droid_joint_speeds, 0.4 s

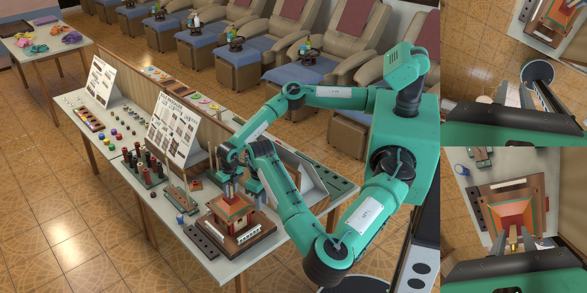R joints 93 -6 -118 58 -71 68 -89, 665 96 1050, 0 0 -100, -53 -85 0, 34. L joints 99 73 -82 122 102 -102 34, 451 360 1277, -1 0 -100, -29 -96 1, 26. Torso joints 820. Base. Camera 185 1267 2166, 33 -75 -57, -93 -36 -7

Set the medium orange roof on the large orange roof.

[0.17, 0.06, 0.09, 0.12, 0.06, 0.13, 0.03, 0.69, 0.00, 0.00, 0.00, 0.00, 0.00, 0.00, 0.00, 0.76, 0.000, 0.000, 0.000, 0.000]
